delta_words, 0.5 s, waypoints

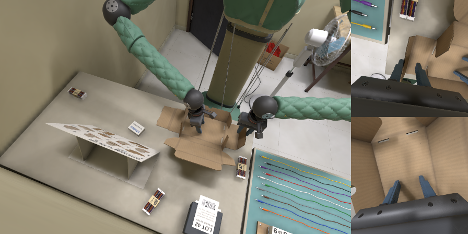R 176 824 468, 31 95 -10, -30 0 -95, 50. L 367 768 413, -3 100 1, -95 -3 31, 32. Base. Camera 1641, 4 84 53, 100 -5 0

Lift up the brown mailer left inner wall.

R left 1 down 8 away 1 tipaway 0 open 1 L right 2 down 56 tipnear 1 tipright 1 close 18 B500500500
